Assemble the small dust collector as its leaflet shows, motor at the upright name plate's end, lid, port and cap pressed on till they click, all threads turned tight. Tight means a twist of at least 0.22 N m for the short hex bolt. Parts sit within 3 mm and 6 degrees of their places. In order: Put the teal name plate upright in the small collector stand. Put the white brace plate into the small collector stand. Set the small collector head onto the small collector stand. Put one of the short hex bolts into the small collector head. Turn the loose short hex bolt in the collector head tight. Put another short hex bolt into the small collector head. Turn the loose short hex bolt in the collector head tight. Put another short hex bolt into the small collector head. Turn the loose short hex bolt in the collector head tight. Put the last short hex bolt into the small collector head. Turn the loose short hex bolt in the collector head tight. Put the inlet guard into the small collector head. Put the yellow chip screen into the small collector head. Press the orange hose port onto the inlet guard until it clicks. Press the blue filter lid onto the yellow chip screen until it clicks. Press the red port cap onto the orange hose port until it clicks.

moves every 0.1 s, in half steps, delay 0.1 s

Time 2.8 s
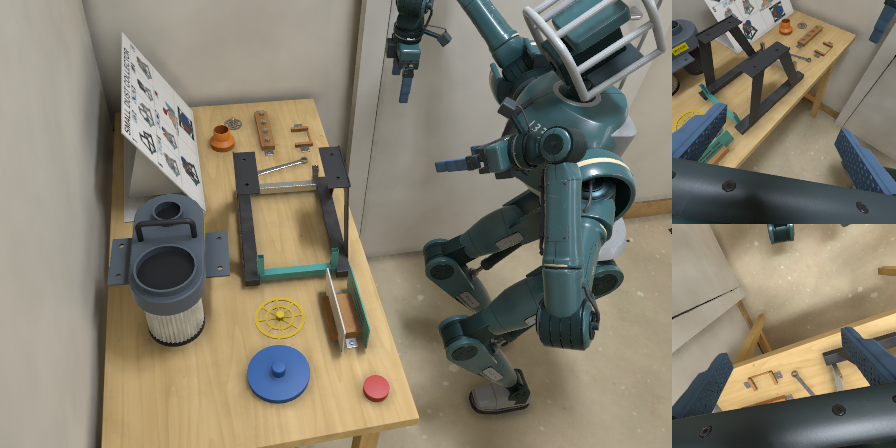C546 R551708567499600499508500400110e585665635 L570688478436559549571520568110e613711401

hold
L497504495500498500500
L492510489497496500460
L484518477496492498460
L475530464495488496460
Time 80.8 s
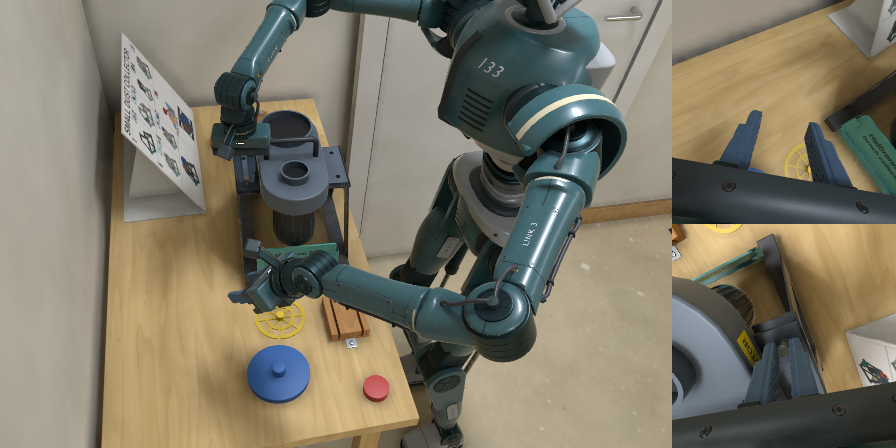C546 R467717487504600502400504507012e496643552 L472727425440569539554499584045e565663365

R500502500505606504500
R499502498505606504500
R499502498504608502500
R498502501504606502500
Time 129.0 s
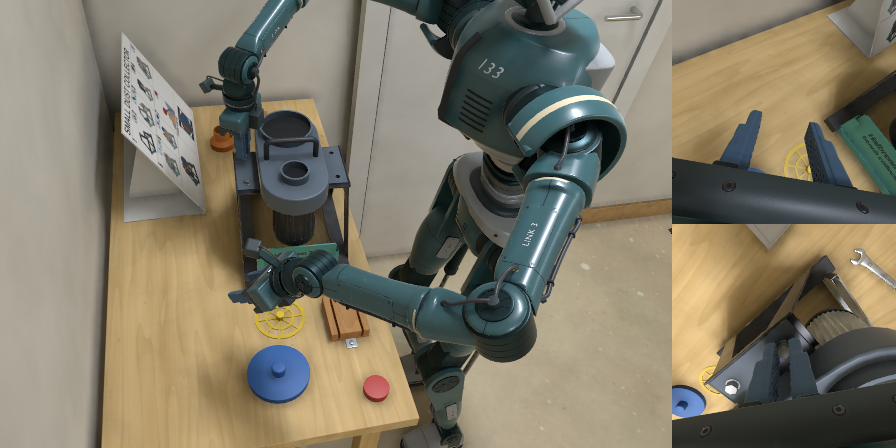C546 R463717507499600499529501596012e500639569 L472727425440569539554499584045e566663365

hold
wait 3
R498500497500516500500
R498502497500538500500
R498504497500562500500
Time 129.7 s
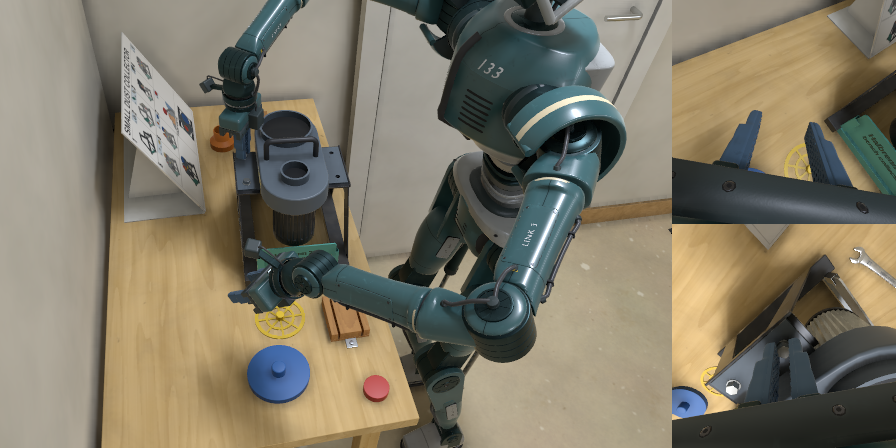C546 R463717507500600499534501594012e500639569 L472727426440569539554499584045e565663365

R498504497500580500500
R498504497500590500500
R498504497500594500500
R498502497500590500500
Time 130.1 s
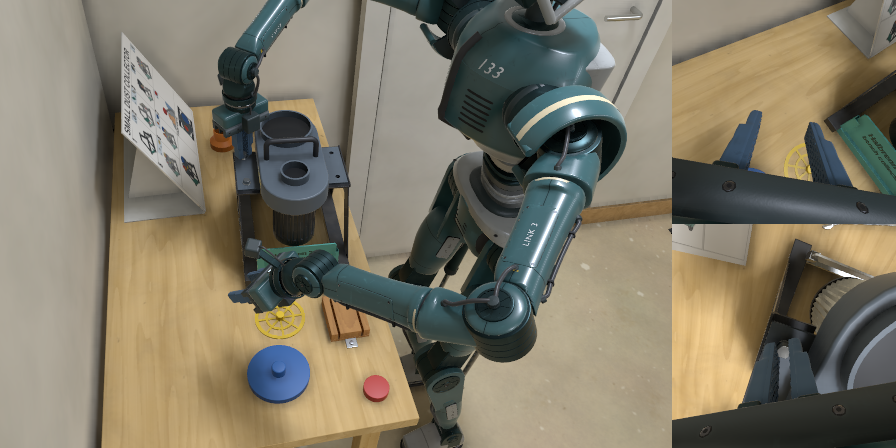C546 R463717507500600500579500562012e500639568 L473727426440569539554499584045e565663365

R498502497500574500500
R498502497500554500500
R498502497500530500500
R497502495500510500500
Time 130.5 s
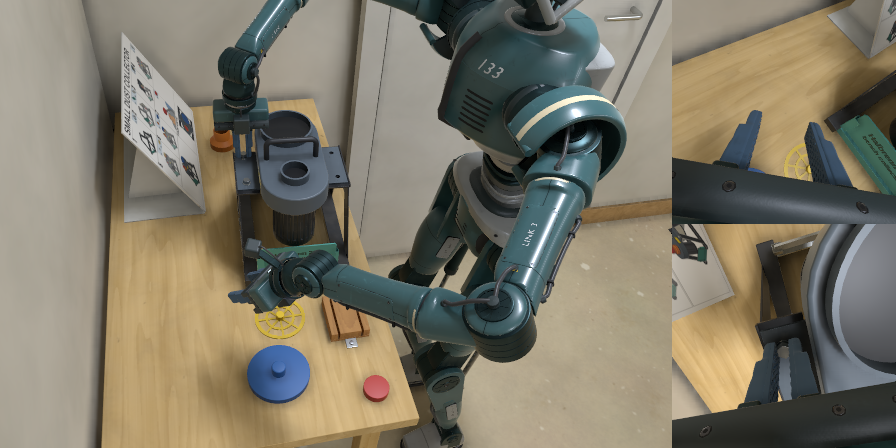C546 R463717507500600500599500512012e500639568 L473727426440569539554499584045e566663365

hold
hold
R498500497
R498500497498500501510
R497500495498500501507
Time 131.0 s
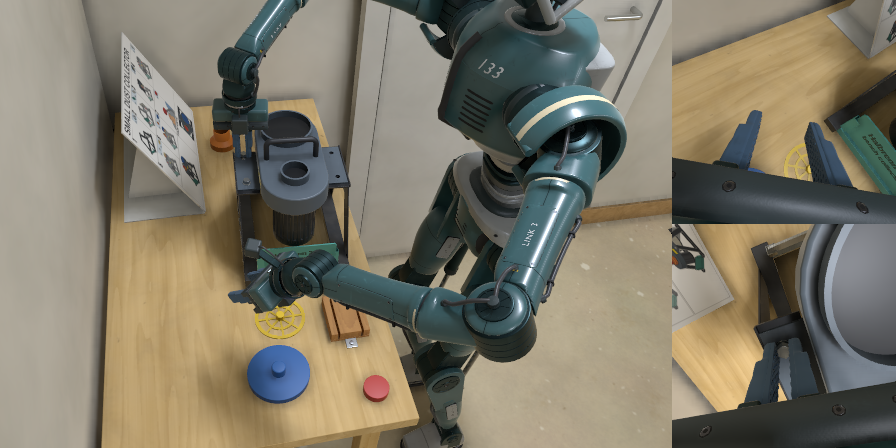C546 R463717507500600500600500507012e500639568 L473727426440569539554499584045e566663365

hold
R500500500
hold
hold
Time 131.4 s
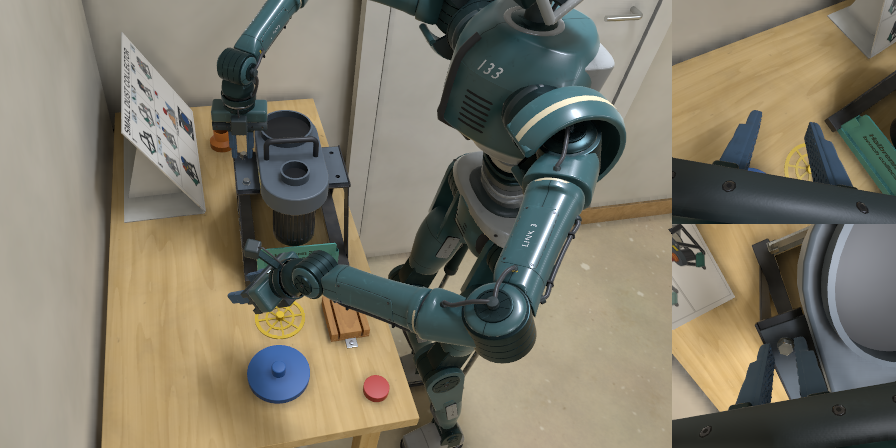C546 R462717506500600499600500507022e499639568 L472727425440569539554499584045e566663365

hold
hold
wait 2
R501500502500478500500
R502500503499452498500
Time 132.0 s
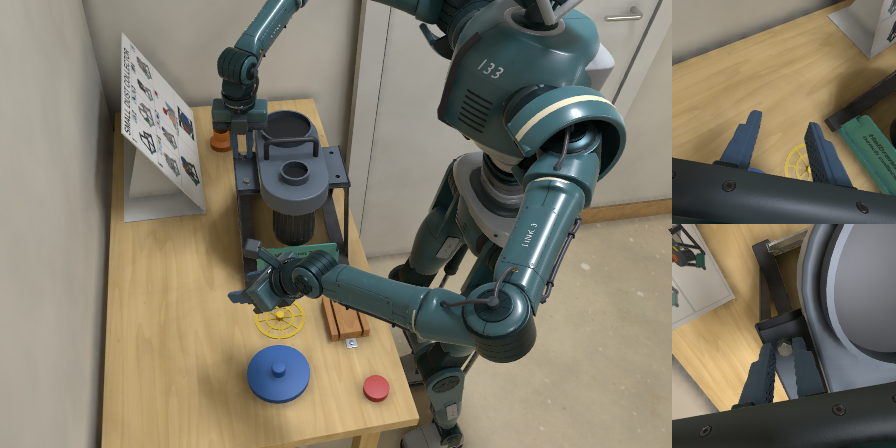C546 R462717506500600499600500507019e500639568 L472727425440569539554499584045e566663365

R502500503499426498500
R501500502499406498500
R500500500499394496500
R500500500498394497500
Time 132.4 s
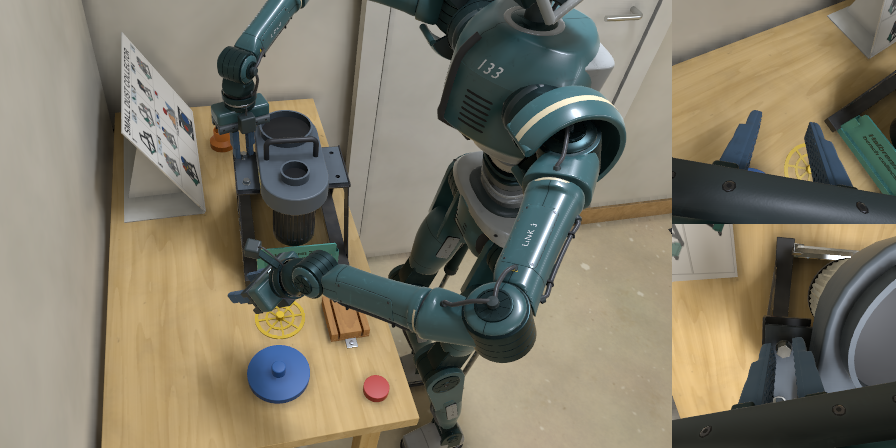C546 R463717507501600499583500556019e500640569 L472727425440569539554499584045e566663365

R502500499496394498500
R501500502496394498500e499500498
R500500500496394498500
R499502498496392498500
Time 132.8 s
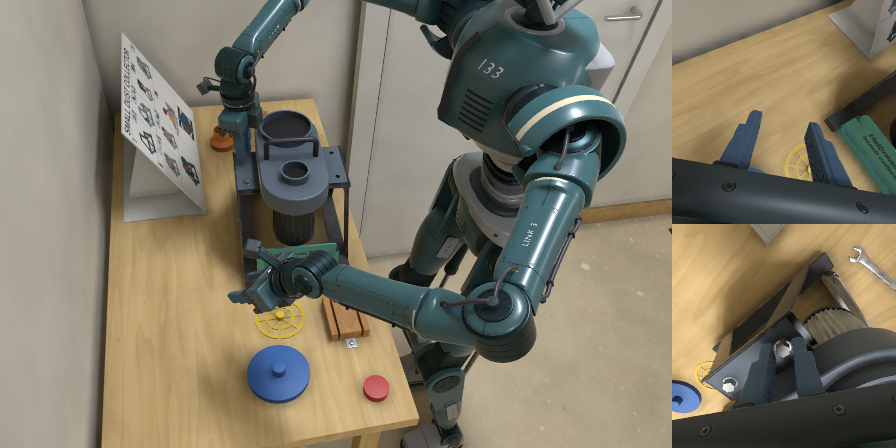C546 R463717507504600500517500599019e500641569 L472727425440569539554499584045e565663365

R500502500497394500500
R500500500496394501500
R500500500494394499500
R500500500494394499500
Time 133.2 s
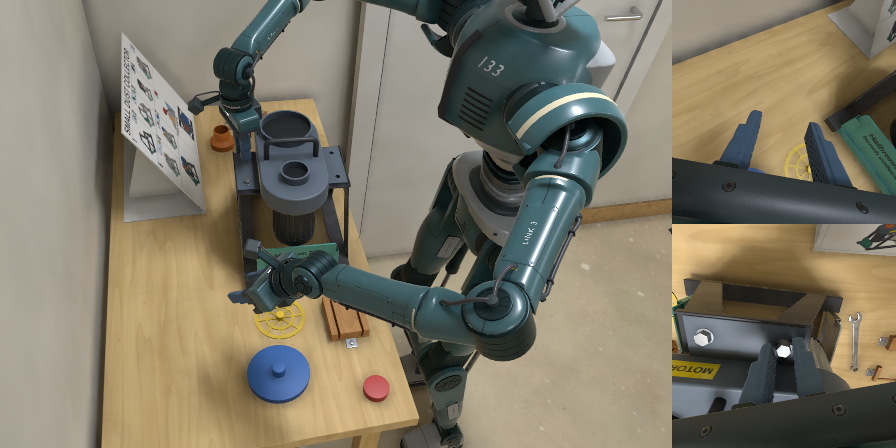C546 R463717507504600501441502580019e499642568 L472727425440569539554499584045e565663365

R498500501494394499500
R500500500496394501500e500498500 Le499500498
R500500500496394501500
R500498500496394498500
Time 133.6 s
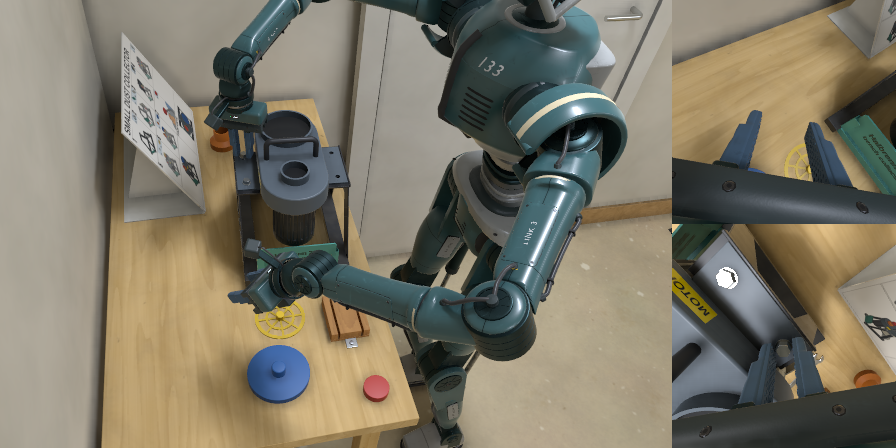C546 R463717507504600500401504513019e499643569 L472727425440569539554499584045e565663365

R500500500496394498500
R500502500494394499500
R500500500496394501500
R500498500496394501500e498498501
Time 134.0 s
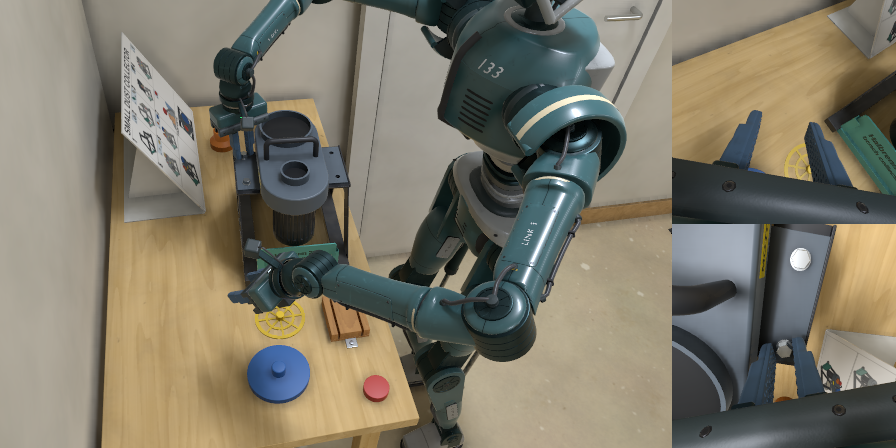C546 R463717507504600500422503437019e500644569 L472727425440569539554499584045e565663365

R500500500496394498500
R500500500496394498500
R500500500496394501500
R500500500496398501500
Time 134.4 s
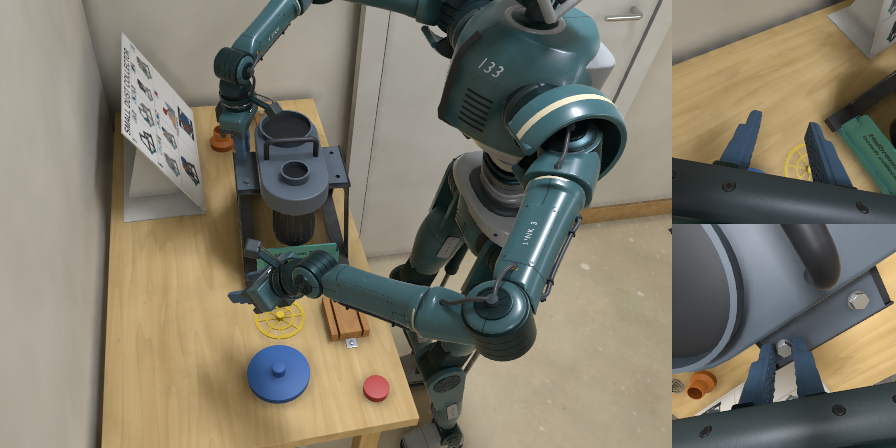C546 R463717507504600501481501402019e500645569 L472727425440569539554499584045e565663365

R500500500497416500500
R500500500499438498490
R500500500499468498500
hold
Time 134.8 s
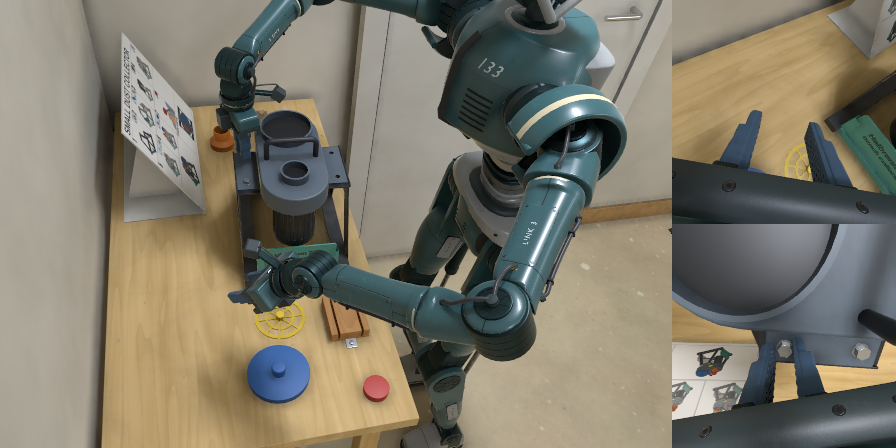C546 R463717507503600501552499415015e500645569 L472727425440569539554499584045e565663365

hold
R498500501500500500500
R498500501500500500497
R498500501501504502497e499494498
R498500501501522502505e497492500
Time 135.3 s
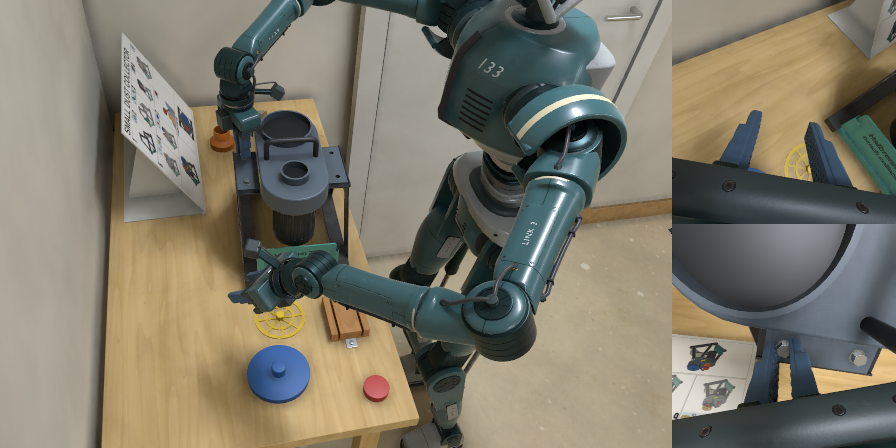C546 R463717507504600500556498417012e500646569 L472727425440569539554499584045e565663365

R498500501501546502500
R498502501503574500500
R498502501506596501500
R498502501506606501500
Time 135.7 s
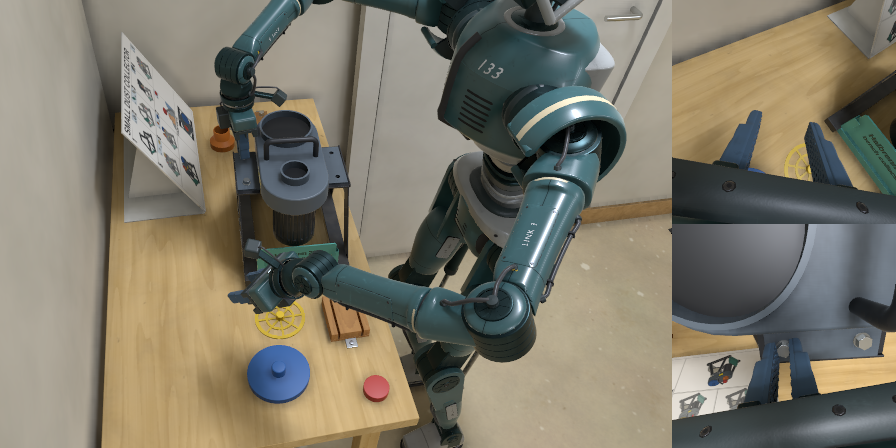C546 R463717507503600500534499406012e500645569 L472727425440569539554499584045e565663365

R498502501506608501500
R498502501506606501500e499492498
R498502501506606501500 Le503506500
R500502503506606501500
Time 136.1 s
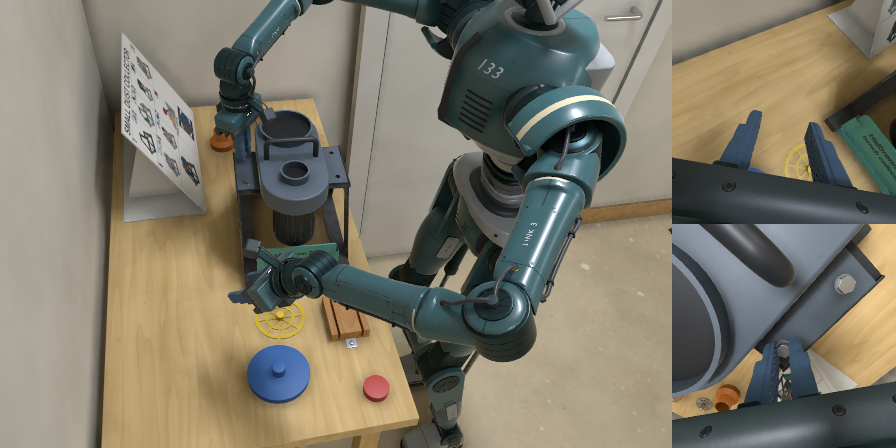C546 R463717507504600501458502410012e499644569 L472727425440569539554499584045e565663365

R500500503506606501500
R500502503506608501500e500492500 Le500500500
R501502502506606501500
R501502502506606501500
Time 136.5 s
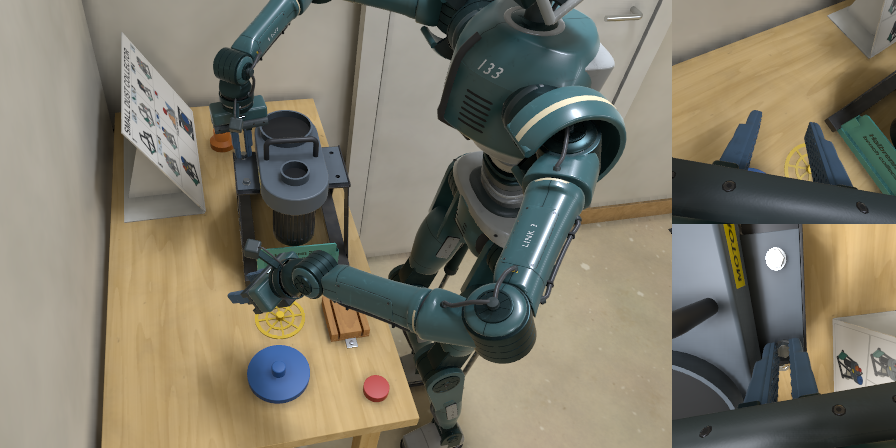C546 R463717507504600501403504478012e499644569 L472727425440569539554499584045e566664365

R501502502506606501500
R501502502506606501500
R501502502504606499500e500494500
R501502502504606499500
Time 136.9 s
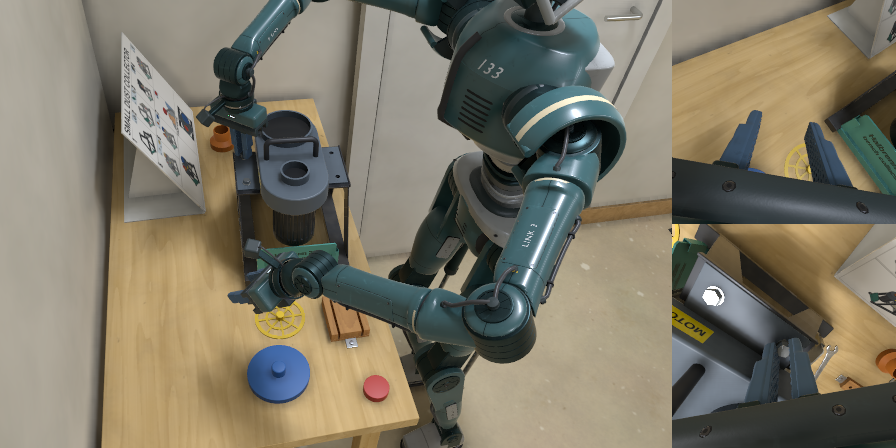C546 R463717507504600500412503547012e499643569 L472727425440569539554499584045e566664365

R501502502506606501500
R501502502506606501500
R501502502506606501500e499490496
R501502502504606499500
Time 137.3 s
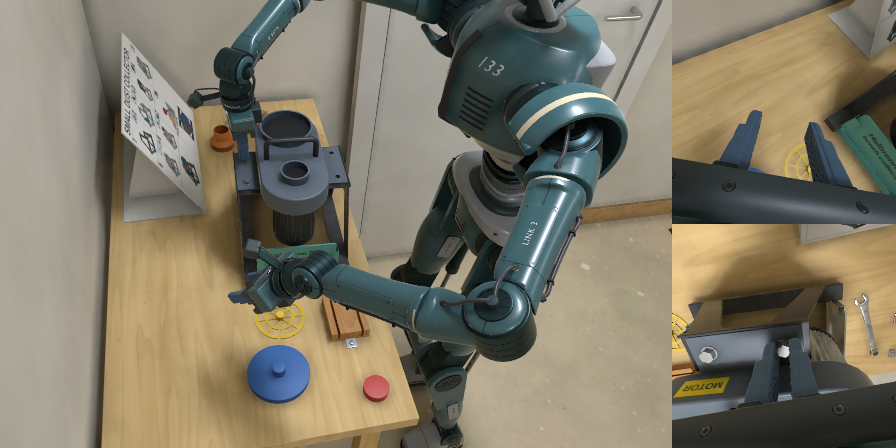C546 R463717507504600500482501598012e499642569 L472728425440569539554499584045e565663365

R501502502504606499500
R501500502506606501500
R500500500507606500500
R500502500506608498500
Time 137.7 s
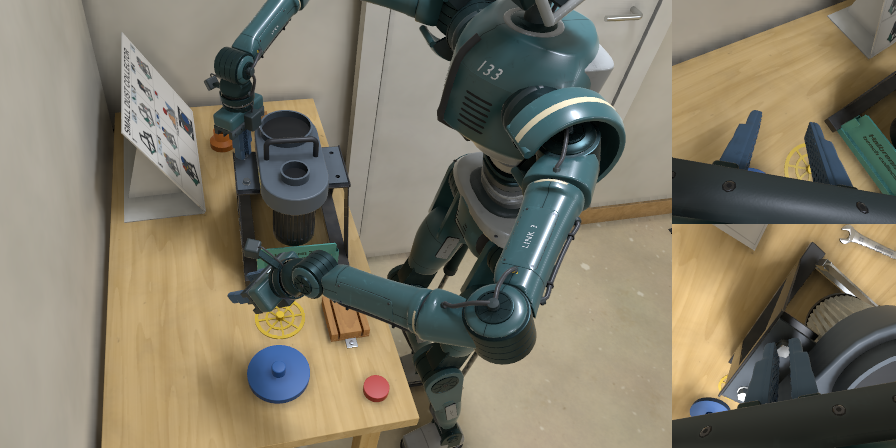C546 R463717507503600499558499581012e500640569 L472727425440569539554499584045e566664365

R500502500504602499500
R501500502503584500500
R501500502503560500510
R500500500503532500507
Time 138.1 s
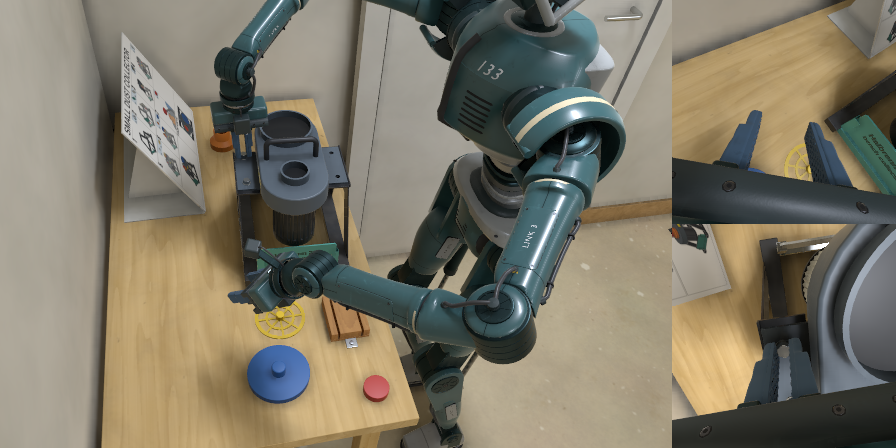C546 R463717507503600499598497521012e499640568 L472727425440569539554499584045e566664365

R500500500
R499498498500502500500
hold
R500500500
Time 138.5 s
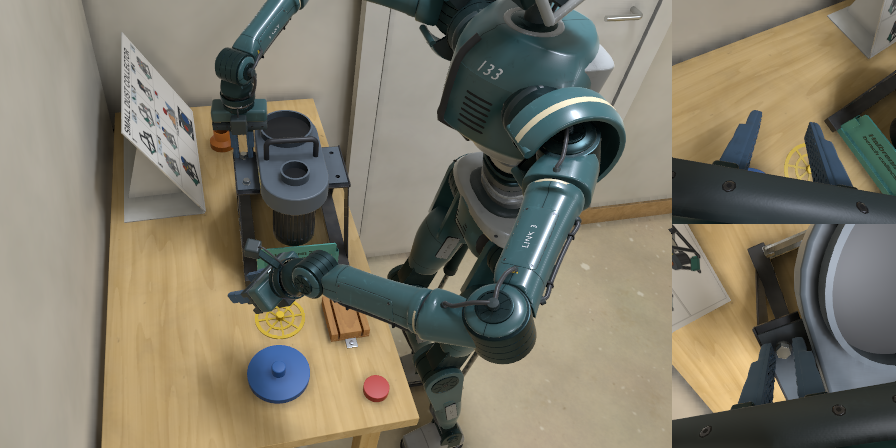C546 R463717507503600500600497507019e499640568 L472727425440569539554499584045e566664365

R500500500
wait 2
R500500500499478498500
R500500500497452500500e499498498
R500500500497424500500
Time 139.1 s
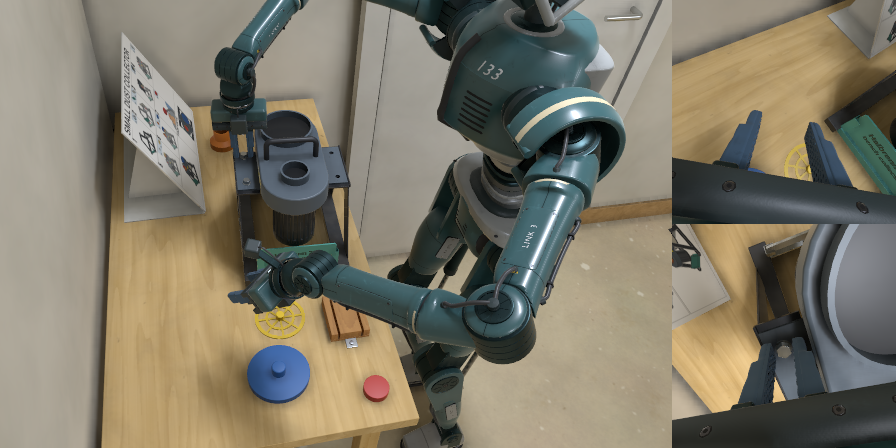C546 R463717507503600500599497513019e499640568 L472727425440569539554499584045e566664365

R500500500497404500500
R500502500494394499500
R501500502494394499500
R501500502496396501500
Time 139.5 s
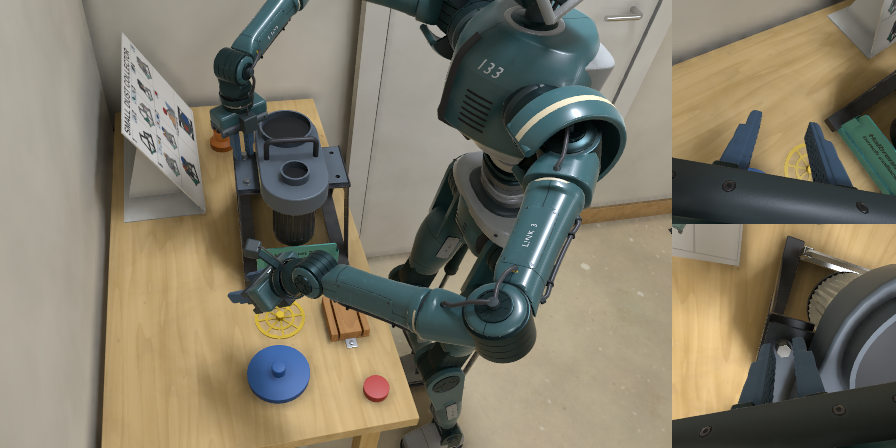C546 R463717507504600500569498572019e499641568 L472727425440569539554499584045e566664365

R500500500496394501500e500502500
R500500500496394498500
R499500498496394498500
R500500500494394499500
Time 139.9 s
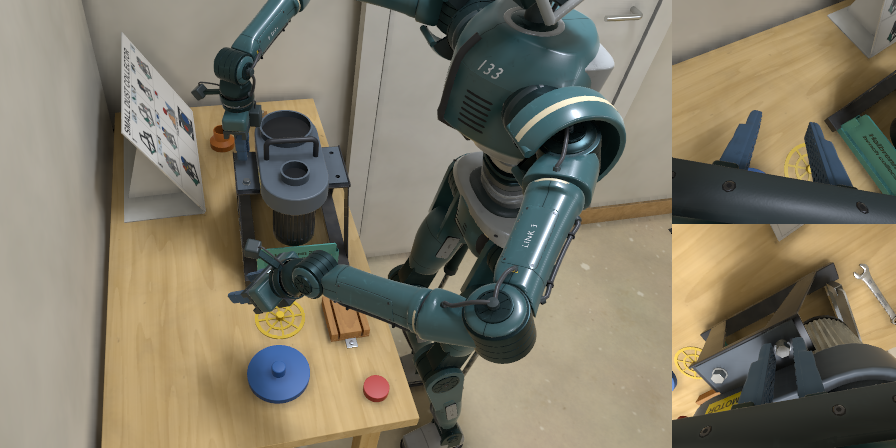C546 R463717507504600500496500600019e499642568 L472727425440569539554499584045e566664365

R500500500496394501500e500500500
R500500500496394501500
R500500500494394499500
R501502502494394499500
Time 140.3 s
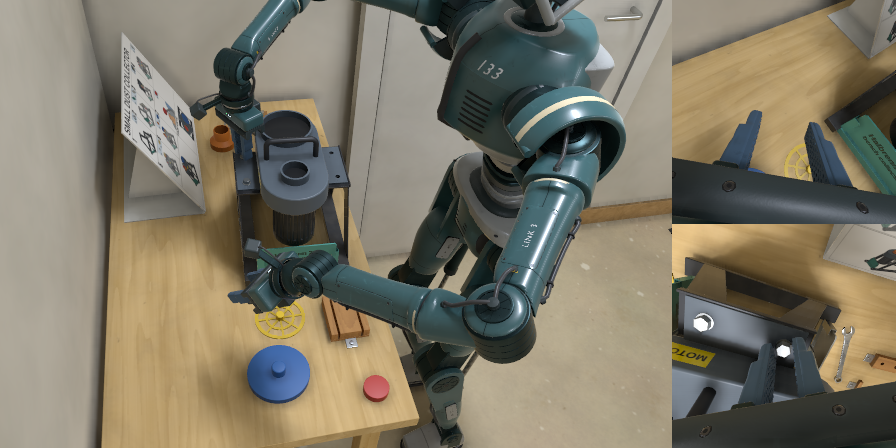C546 R463717507504600501426502567019e499642568 L472727425440569539554499584045e566664365

R498500501494394499500
R500498500497394500500e500500500
R500500500497392500500
R502502499494394499500
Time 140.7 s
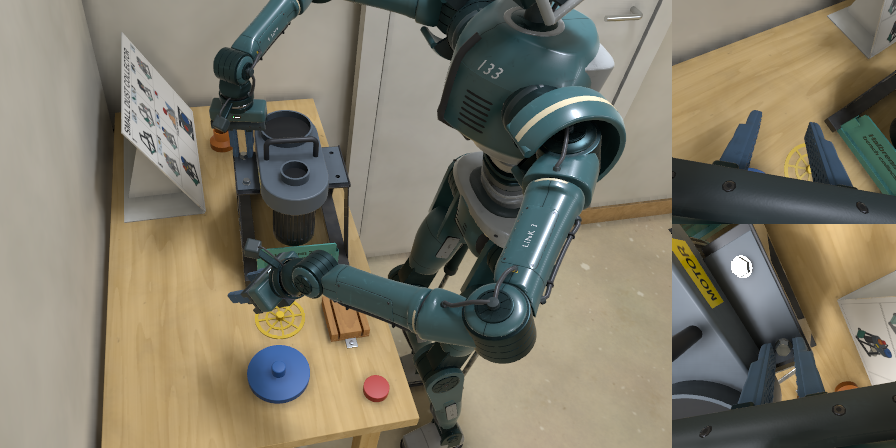C546 R463717507504600501400504493019e500644569 L472727425440569539554499584045e566664365

R500502500494394499500
R497498500494392499500e499496498 Le500502500
R500500500497394500500
R500500500497394500500
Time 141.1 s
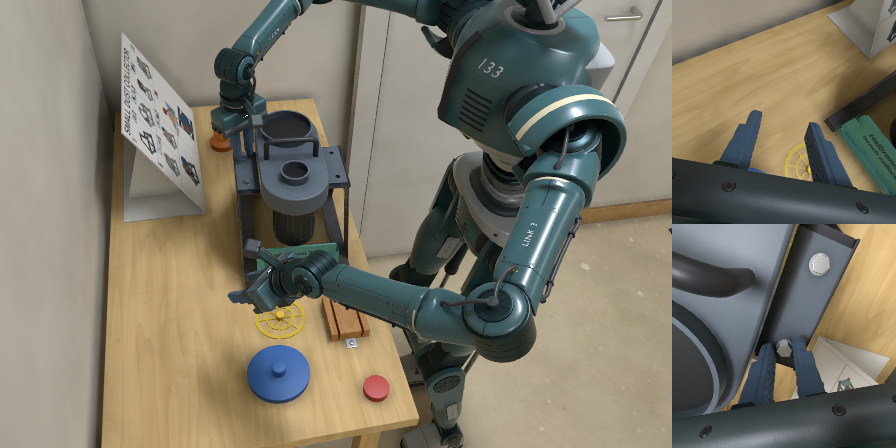C546 R463718507504600500436502423019e500644569 L472727426440569539554499584045e566664365

R500500500496394498500
R500500500494394499500
R500500500494400499500
R500500500497416500500
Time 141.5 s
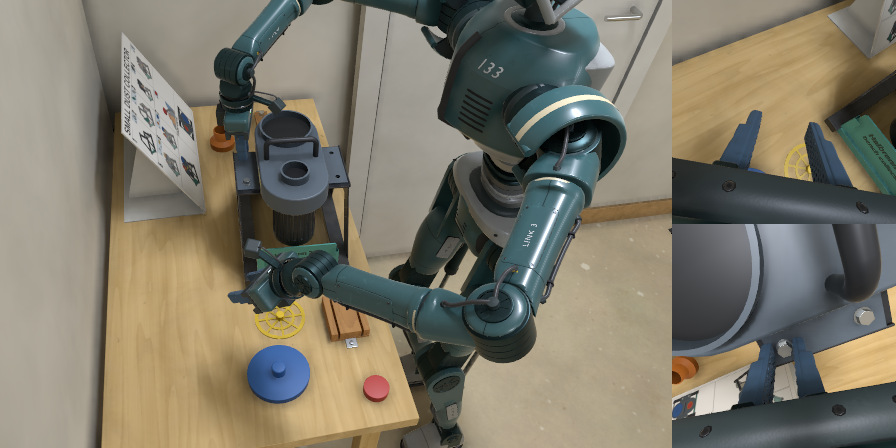C546 R463717507503600500511500401019e500645569 L472727425440569539554499584045e566664365

R500500500497438500490
R502500499497468500500
R500500500500490500500
hold
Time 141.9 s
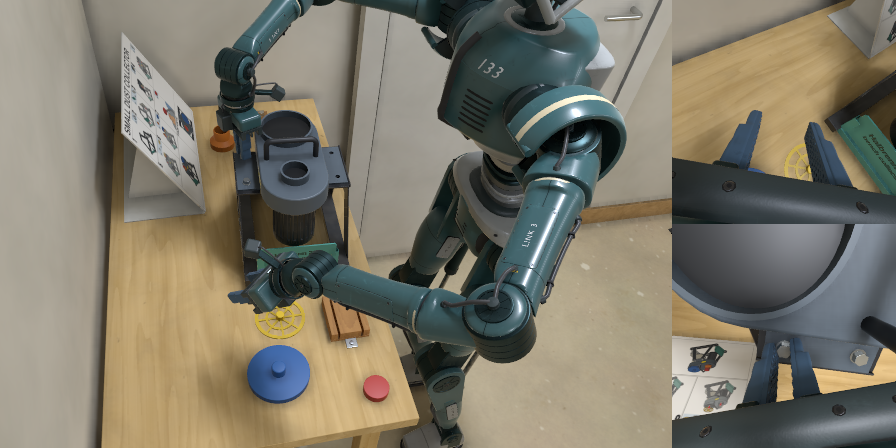C546 R463717507503600500555498417013e500646570 L472727425440569539554499584045e566664365

hold
R498500501500500500496
R498500501500504500500
R498500501501524502500
R498500501503546500500e499492498
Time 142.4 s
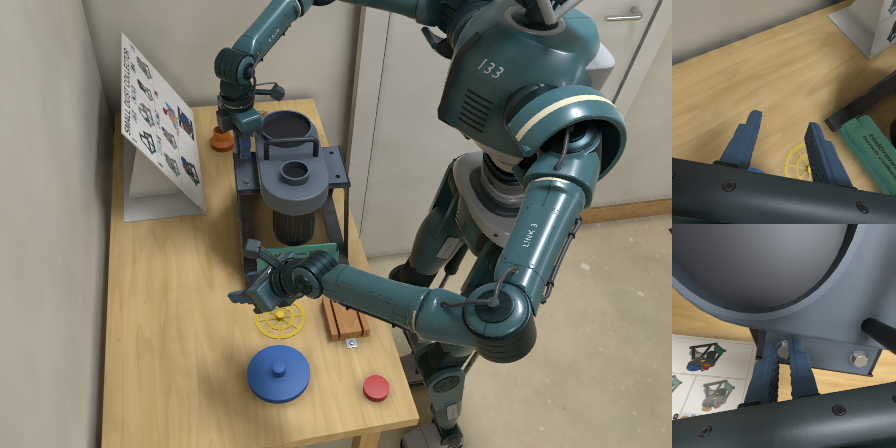C546 R463717507503600500556498417012e500646569 L472727425440569539554499584045e566664365

R498500501503574500500
R498500501506596501500
R498500501506606501500
R498500501506608501500
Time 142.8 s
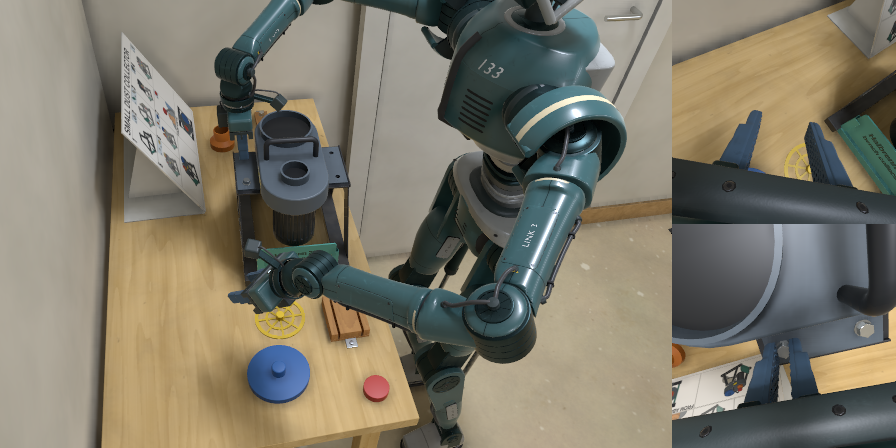C546 R463717507503600500507500400012e500645569 L472727425440569539554499584045e566664365

R498500501506608501500e499494498
R498500501506608501500
R500500503506606501500
R500500503506608501500
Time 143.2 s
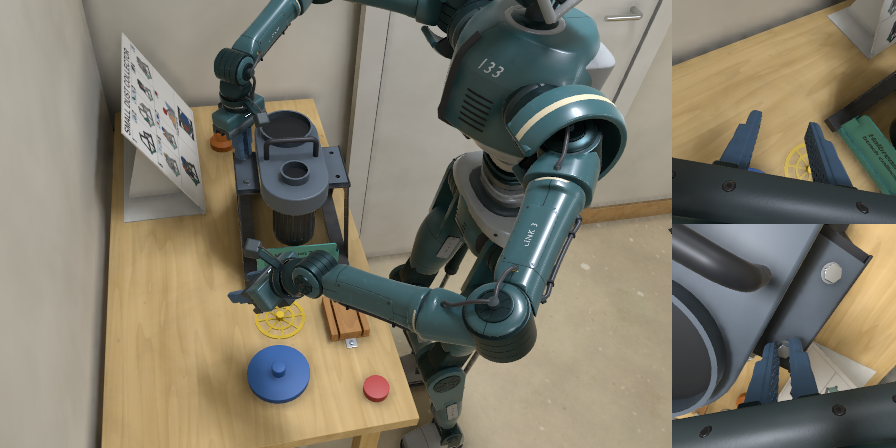C546 R463717507504600500433503426012e500644569 L472727425440569539554499584045e566663365

R500500503506606501500e498492497 Le500502500
R500500503506606501500
R500500503507608500500
R500500503506608501500
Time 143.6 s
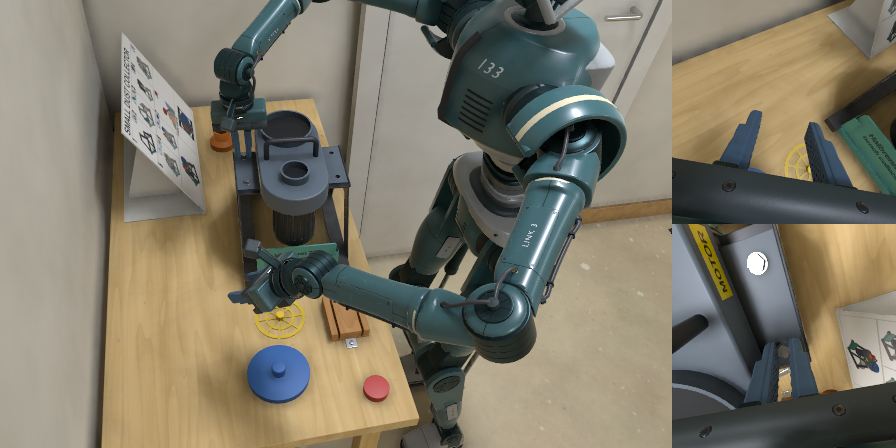C546 R463718506504600500400504497012e499643569 L472727425440569539554499584045e566664365

R501500502506606501500
R501500502504606499500e499492498 Le500502500
R501500502504608499500
R501500502506608501500
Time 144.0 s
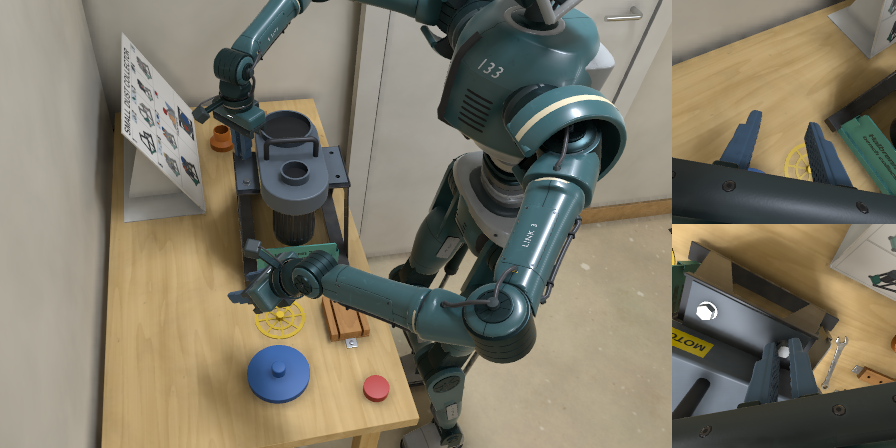C546 R463718507504600500429503570012e499643569 L472727425440569539554499584045e566664365

R501500502507606500500
R501500502504606499500
R501502502506606501500
R501502502506606501500e498488494
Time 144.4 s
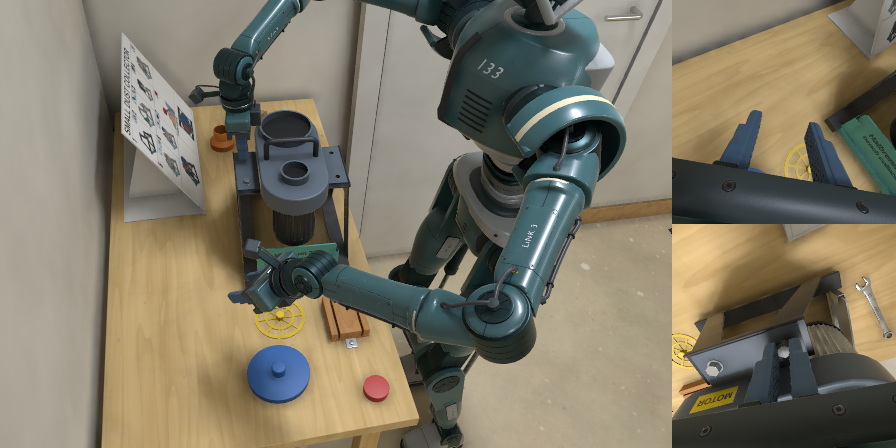C546 R463718507504600499502500600012e499642569 L472727425440569539554499584045e566664365

R501502502504606499500
R501502502504606499500
R501502502506606498500
R501502502506602498500
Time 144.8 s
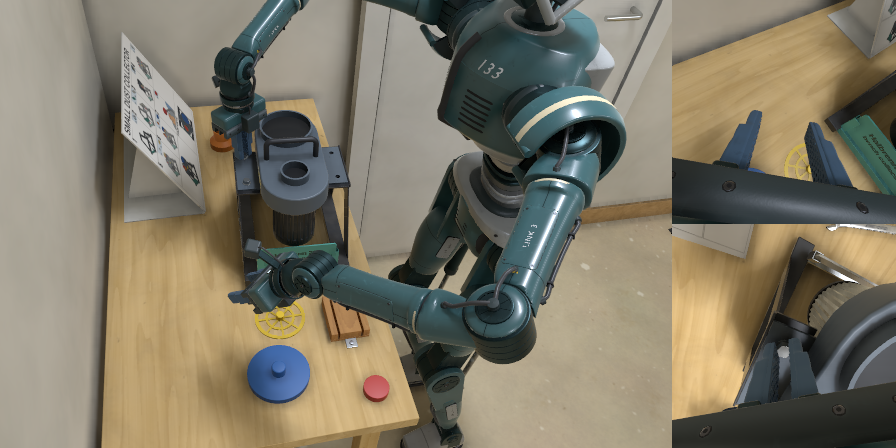C546 R463718507503600499574498568012e499640568 L472727425440569539554499584045e566664365

R500502500504584499500
R500500500503560500510
R500500500503532500507
hold
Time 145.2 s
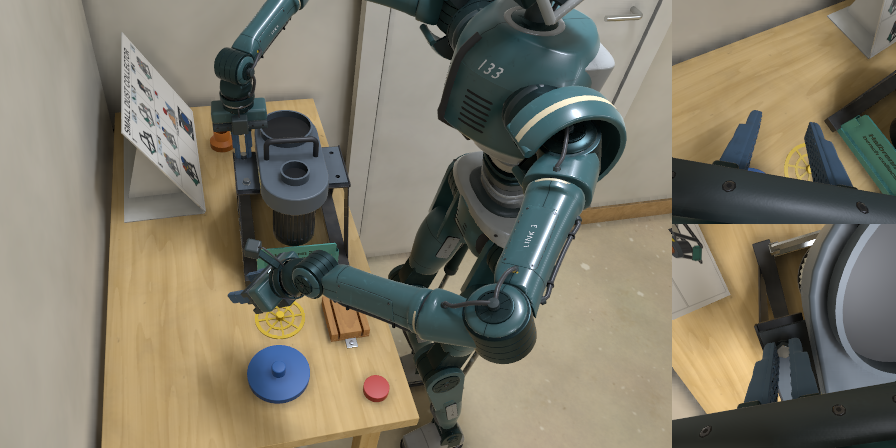C546 R463718507503600499599497512013e499640568 L472727425440569539554499584045e566664365

R499498498500502500500
hold
R500500500
hold
hold
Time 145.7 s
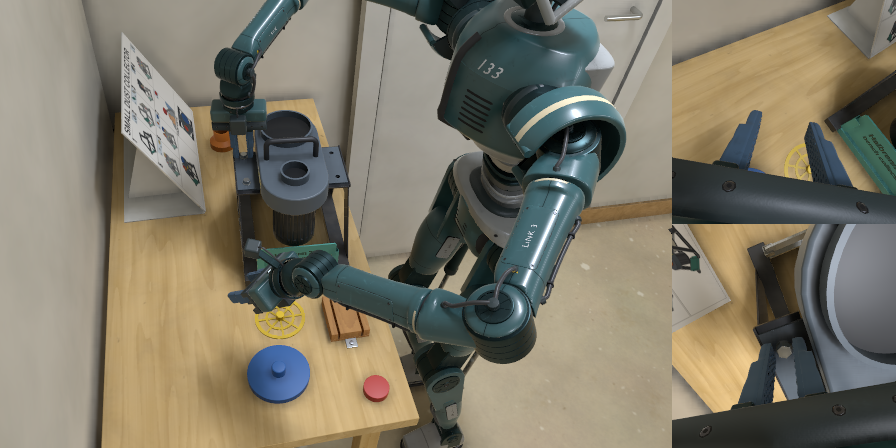C546 R463718507503600500600497507019e499640568 L472727425440569539554499584045e566664365

R500500500500478500500
R500500500497452500500
R500500500497424500500
R500500500497404500500
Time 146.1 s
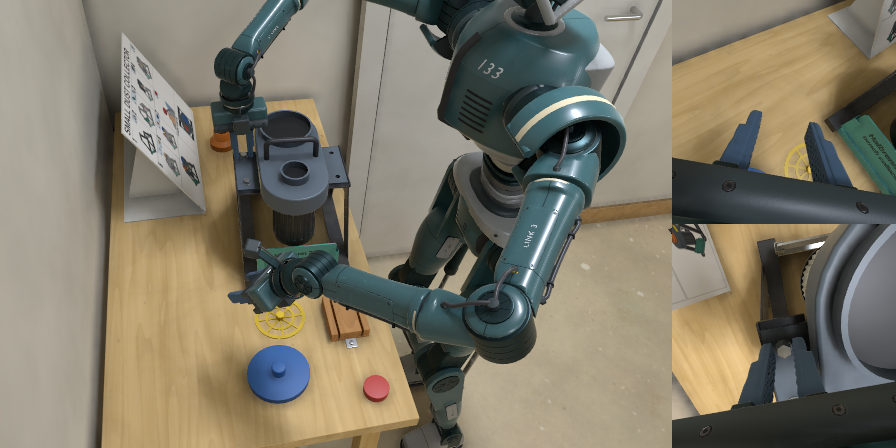C546 R463718507503600500595497531019e499640568 L472727425440569539554499584045e566664365

R500500500494396499500e500500500
R500500500494394499500
R500500500496394501500
R500500500497394500500
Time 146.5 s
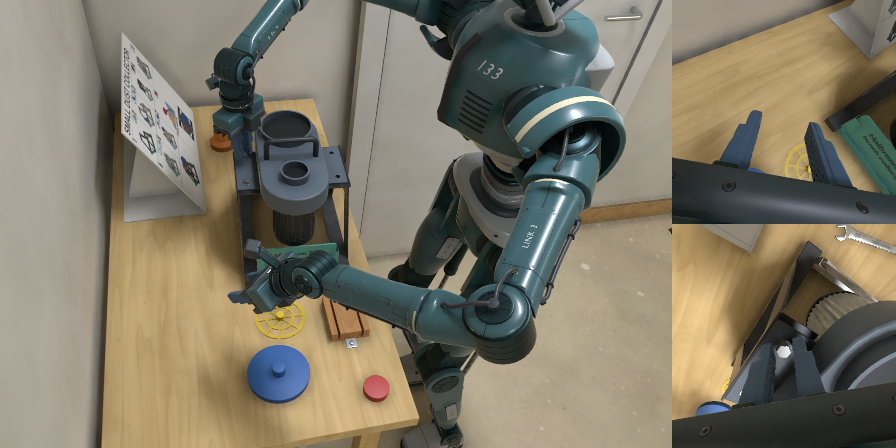C546 R463718507504600500546499589019e499641568 L472727425440569539554499584045e566664365

R500500500496392498500
R500500500494394499500
R500500500494394499500
R500500500494392499500e501498502
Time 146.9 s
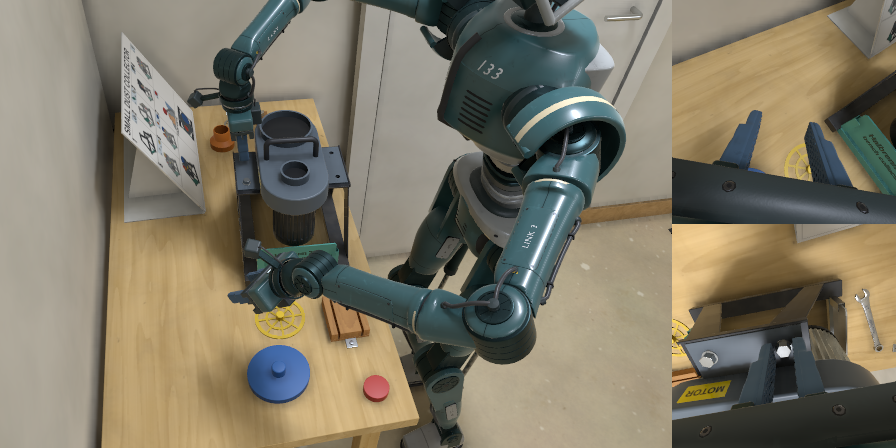C546 R463718507504600500467501594019e499643568 L472727425440569539554499584045e566664365

R500500500496394501500
R500500500496394501500
R501500502496394498500
R498500501496394498500
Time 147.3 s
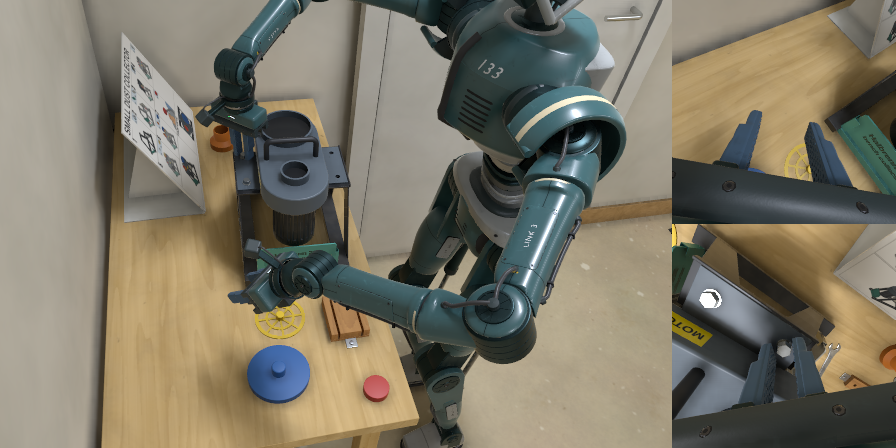C546 R463718507504600501409503542019e499643568 L472727425440569539554499584045e566664365

R499500498494392499500
R502500499494394499500
R501500502496394501500e500498500
R498500501496394501500
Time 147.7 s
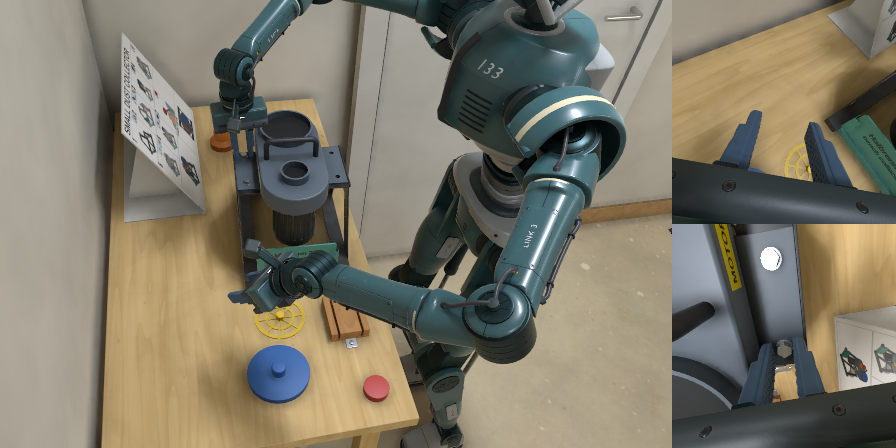C546 R463718507504600501404504473019e499644569 L472727425440569539554499584045e566664365

R499500498494394499500
R500502500496394498500
R500500500497394500500
R500500500496394501500
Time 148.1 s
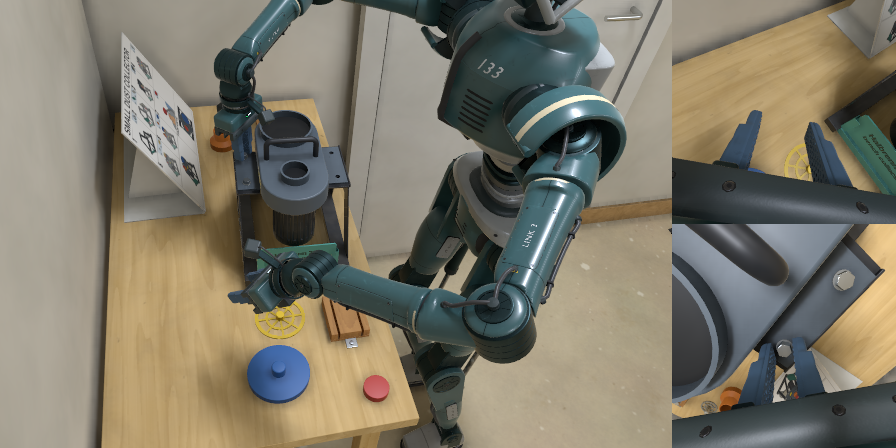C546 R463718507503600501462502407019e500645569 L472727425440569539554499584045e566664365

R500500500494394499500e498498501
R500500500496398498500
R500498500497416500500
R500500500497440500490
